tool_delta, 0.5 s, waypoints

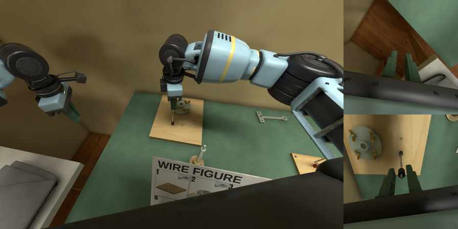R 6 378 350, 0 100 0, 7 0 -100, 24. L -348 369 281, 0 100 -1, 34 -1 -94, 17. Base. Head -10 52. Camera 531, 0 79 62, 100 0 0

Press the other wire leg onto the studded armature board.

R499500473500500500500 L500499500500500500500 B500500500 E498500
